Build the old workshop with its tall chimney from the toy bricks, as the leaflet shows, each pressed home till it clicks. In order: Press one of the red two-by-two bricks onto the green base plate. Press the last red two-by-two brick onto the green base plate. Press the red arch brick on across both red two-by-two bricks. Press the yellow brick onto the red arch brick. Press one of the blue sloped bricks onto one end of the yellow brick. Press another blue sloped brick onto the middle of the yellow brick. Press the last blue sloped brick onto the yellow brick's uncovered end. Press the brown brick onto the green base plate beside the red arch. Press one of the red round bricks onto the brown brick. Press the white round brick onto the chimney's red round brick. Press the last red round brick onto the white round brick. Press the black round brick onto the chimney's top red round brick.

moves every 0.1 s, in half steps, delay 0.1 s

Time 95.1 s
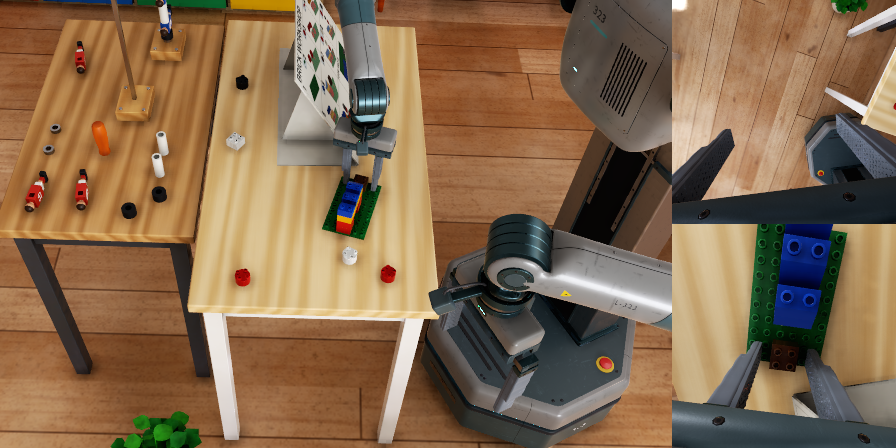C553 R530842538500600500405500530054e528744617 L558747373500600500457500590128e641692362

R500460500
R502426497e489462507
R503396492e486450504
R507382478500504500500e479446491
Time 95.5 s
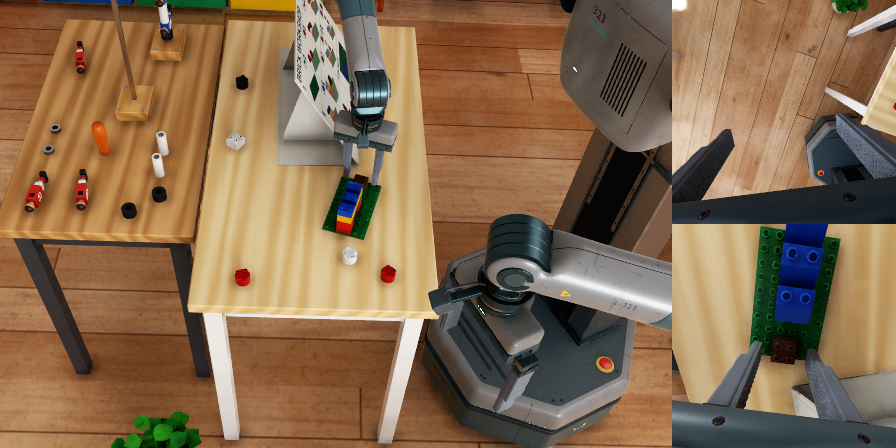C553 R530835538500600500405500530054e528742618 L558748373500600500457500590128e641692362

R511382460500508500500e474454472
R519404428500516500500e462472435
R524428399500522500500e455490398
R530454376500526500500
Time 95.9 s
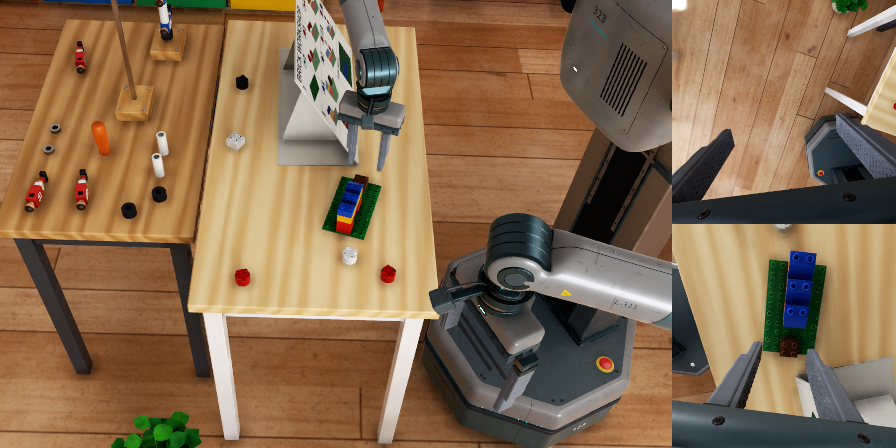C553 R532817530500600500406500535054e524734615 L558747373500600500457500590128e641692362

R532472362500530500500
R533486358500530500500
R534498356500530500500 L503498502
R533510358500530500500e489528346
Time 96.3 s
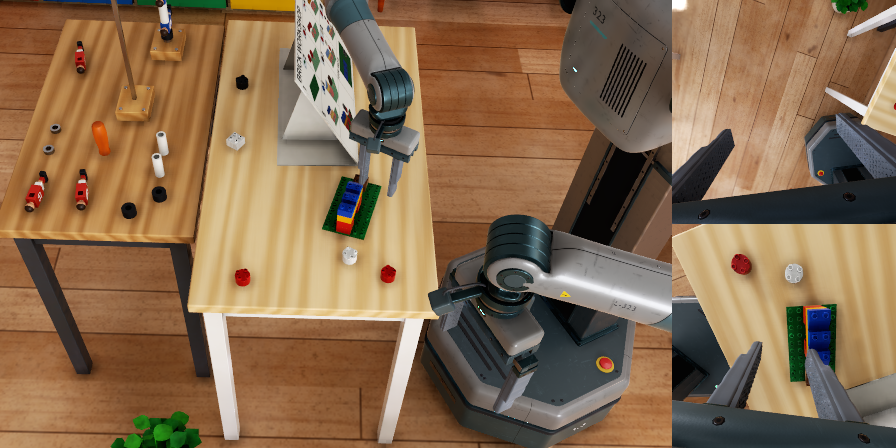C553 R537812507500600500414500550054e517736593 L557748373500600500457500590128e641692362

R532522362500530500500
R528544377499528502500
R525568397497522500500
R519594428497516500500
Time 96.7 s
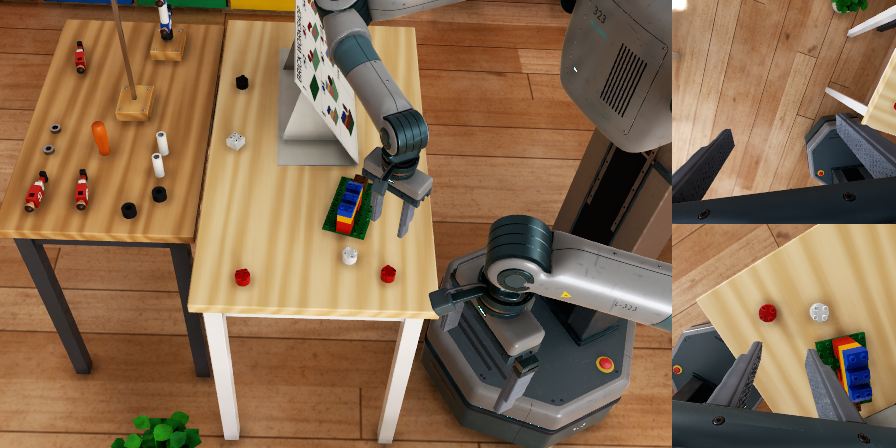C553 R542817485500600501423499564054e516741568 L558748373500600500457500590128e641692362

R510606455497510500500
R506596479
R502574491
R501542498
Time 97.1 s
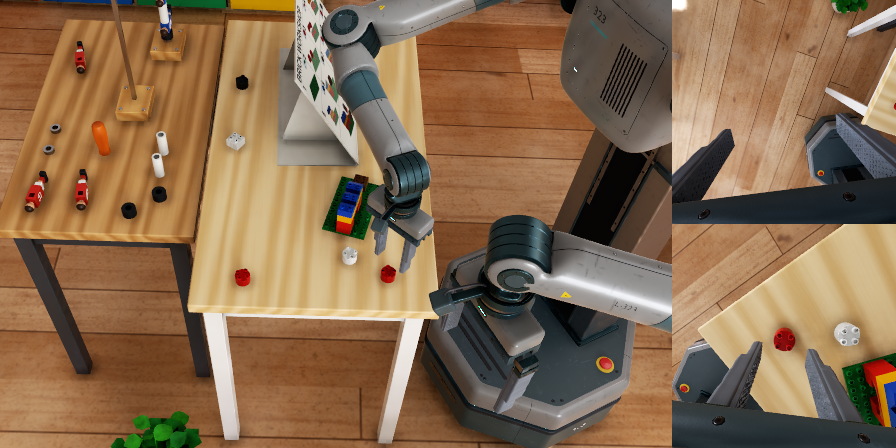C553 R544833477500600501427500569054e521752558 L558748373500600500457500590128e641692362

hold
hold
hold
hold
hold
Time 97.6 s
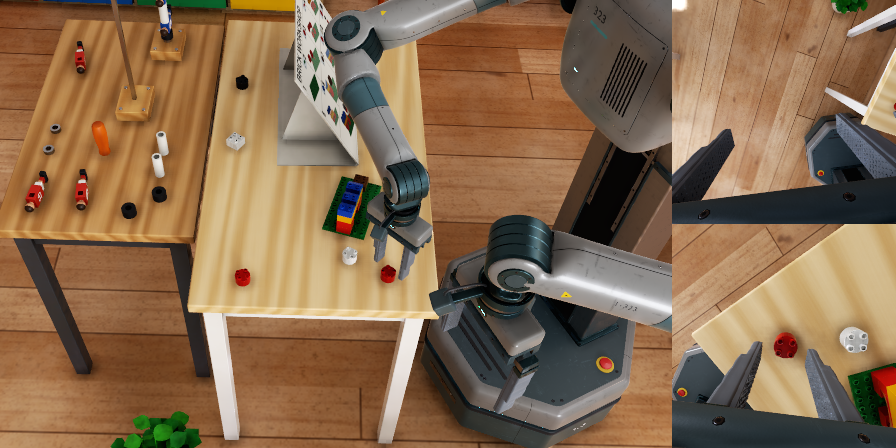C553 R544837476500600500427500569054e522755558 L558748373500600500457500590128e641692362

R497514500
R493528499
R493536499
R497534500
R500522500
